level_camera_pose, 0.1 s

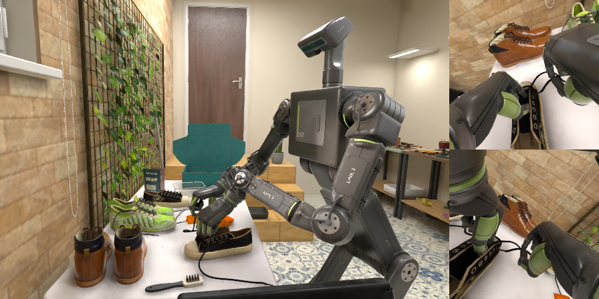R -93 379 944, -32 91 -28, -85 -40 -33, 0, tips 17 36 106, 19 50 108, 6 44 66, -10 42 59, -21 41 54. L -51 405 876, -10 97 22, 90 -1 44, 6, tips 15 -32 124, 16 -61 125, 6 -44 74, -10 -40 66, -21 -39 60. Base. Camera 467, 0 13 99, 100 -2 0
R477595486468591472415460467000t500500500i500500500m500500500r500500500l500500500 L487601469490597522590499544006t500500500i500500500m500500500r500500500l500500500 B500500500

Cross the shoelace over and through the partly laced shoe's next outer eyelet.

R477595486468590472415460467001t500504498i501496497l500500499 Li499499501m500500499r500500499
